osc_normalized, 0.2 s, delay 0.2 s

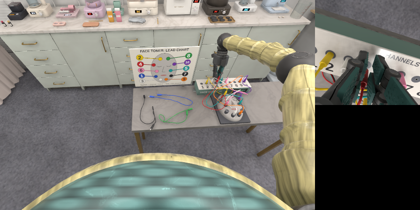R 899 -411 102, -33 -1 -95, 7 -100 -1, 11. Base. Camera 124 -1 809, 60 0 -80, 0 -100 0

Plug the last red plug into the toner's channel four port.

[-0.002, 0.004, -0.007, 0.000, 0.000, 0.000, 0.90, 0.000, 0.000, 0.000]
